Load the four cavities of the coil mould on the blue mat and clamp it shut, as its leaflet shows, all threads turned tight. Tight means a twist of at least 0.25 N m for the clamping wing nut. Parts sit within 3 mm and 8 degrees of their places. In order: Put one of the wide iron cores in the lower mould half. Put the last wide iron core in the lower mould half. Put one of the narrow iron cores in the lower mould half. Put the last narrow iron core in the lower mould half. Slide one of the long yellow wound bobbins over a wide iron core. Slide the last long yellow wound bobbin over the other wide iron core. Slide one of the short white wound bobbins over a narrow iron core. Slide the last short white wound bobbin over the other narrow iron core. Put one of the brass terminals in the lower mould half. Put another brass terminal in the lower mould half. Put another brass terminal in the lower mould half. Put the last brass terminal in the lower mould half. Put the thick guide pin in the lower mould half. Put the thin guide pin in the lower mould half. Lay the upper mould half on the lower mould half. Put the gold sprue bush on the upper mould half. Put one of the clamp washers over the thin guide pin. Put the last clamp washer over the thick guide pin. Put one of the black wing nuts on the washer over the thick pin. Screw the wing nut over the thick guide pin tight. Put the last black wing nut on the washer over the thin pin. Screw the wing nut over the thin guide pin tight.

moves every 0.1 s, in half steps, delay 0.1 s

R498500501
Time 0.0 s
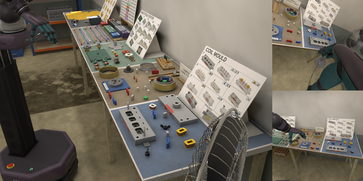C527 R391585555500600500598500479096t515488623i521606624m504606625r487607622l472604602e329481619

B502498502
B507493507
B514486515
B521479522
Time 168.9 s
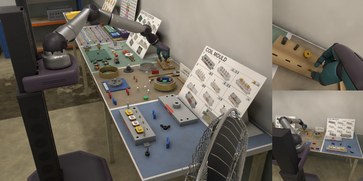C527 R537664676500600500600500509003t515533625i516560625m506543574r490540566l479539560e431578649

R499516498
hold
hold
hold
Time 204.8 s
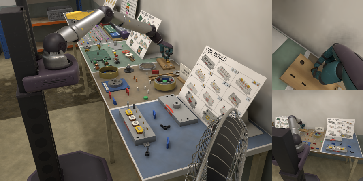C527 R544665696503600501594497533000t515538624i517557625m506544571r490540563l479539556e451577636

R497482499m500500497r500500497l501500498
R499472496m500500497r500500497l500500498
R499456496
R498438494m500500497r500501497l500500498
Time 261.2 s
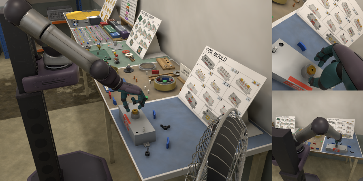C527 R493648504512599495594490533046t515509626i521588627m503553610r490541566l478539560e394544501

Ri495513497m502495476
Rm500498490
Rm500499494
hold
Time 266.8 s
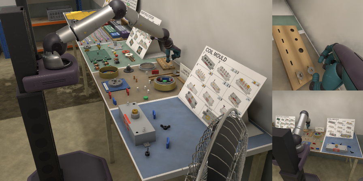C527 R550662669500600500566500575017t517524606i517568608m506543574r490540566l479539560e472564603

R499504498
R499514498
R499528496
R499538496
R499538496
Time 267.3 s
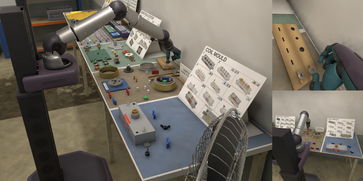C527 R550665669500600500566500575017t517524606i517568608m506543574r490540566l479539560e472565603

R499530498
R499516498
hold
hold
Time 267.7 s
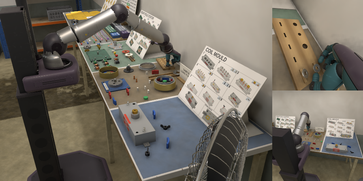C527 R550670668500600500566500575017t517524606i517568608m506543574r490540566l479539560e474569603

hold
Rt500505501i500495500
hold
Rt501504500i501495500
Rt501502500i501494500
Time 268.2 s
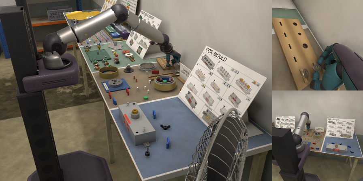C527 R550670668500600500566500575010t517529607i518564608m506543574r490540566l479539560e474569603

Rt501502500
Rt500502500i500494500
Rt500500499i500498499
Rt500503497i500497497m500500497r500500497l500500498
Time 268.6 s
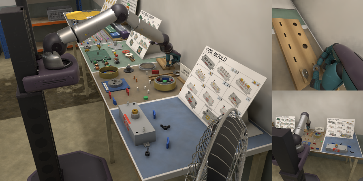C527 R550670668500600500566500575008t517529607i518560609m506543574r490540566l479539560e474569603

Rl501500497
R499494498t501505498i501495498m500500497r500500497
R499488498m500500497r500500497l501501497
R499474498m500500497r500500497
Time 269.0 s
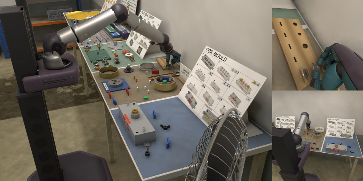C527 R550670668500600500566500575007t518530607i518561608m506543571r490540563l479539557e474569603

R497460497t500503498m500500497r500500497l500500498
R496440495m500500497r500500497l500500498
R496424489
R492416471500502500500m500500497r500501498l500501498
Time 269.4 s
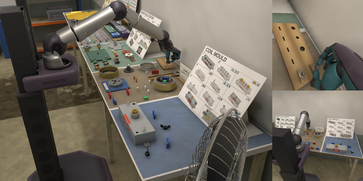C527 R550662668500600500566500575007t518531607i518561609m506544567r490540559l479540554e472563602

R487420445500504500500
R479442408500506500500
R472462376500508500500m500501499r499501499l500501499
R465482351500510500500
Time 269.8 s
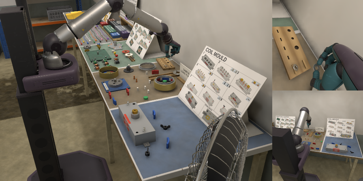C527 R547651656501600500568500573007t518531607i518561609m506544564r490541558l478541552e468551593

R462492342501512502500
R460498336501512502500
R459500334499514503500
R459498334498512501500
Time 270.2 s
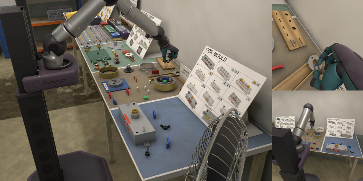C527 R541650634501600500572499569007t518531607i518561609m506544564r490542557l478541552e466543579

R459498334498512501500
R461498334500512500500
R461500334500514500500
R462500335500514500500
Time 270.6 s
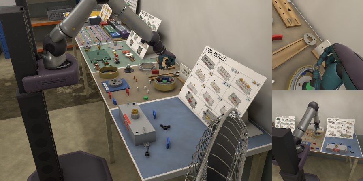C527 R535650607501600500577500564007t518531607i518561609m506544564r490542557l478541552e460537559

R460498336501512502500
R460498336501512502500
R460500336501512502500
R460500336500512500500
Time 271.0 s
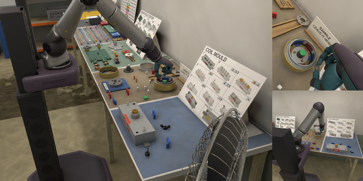C527 R527650576500600500582500557007t518531607i518561609m506544564r490542557l478541552e449536535

R460500336500514500500e431504410
R460500336500514500500
R460498336500512500500
R460500336500512500500
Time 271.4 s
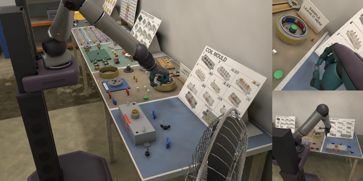C527 R521650550501600500586500551007t518531607i518561609m506544564r490542557l478541552e437537520

R460498336500512500500
R460498336500514500500
R458498337500514500500
R460498336498512501500
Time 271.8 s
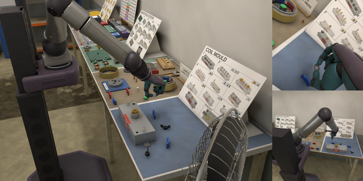C527 R514650523501600500590499544007t518531607i518561609m506544564r490542557l478541552e425540510

R458500337498512501500
R460500336498512501500
R461500340500514500500
R464502354500512500500
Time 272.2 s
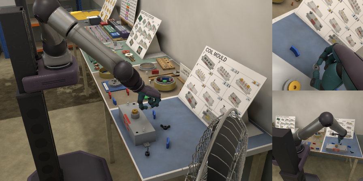C527 R509650499501600500592500539007t518531607i518561609m506544564r490542557l478541552e418543504

R469506373500510500500
R476514407500508500500
R483522440
R491526469
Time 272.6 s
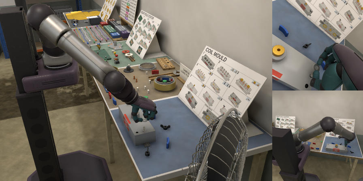C527 R503652479501600500594499533007t518531607i518561609m506544564r490542557l478541552e414549499

R495522487
R499512496498500501500
hold
R499500503
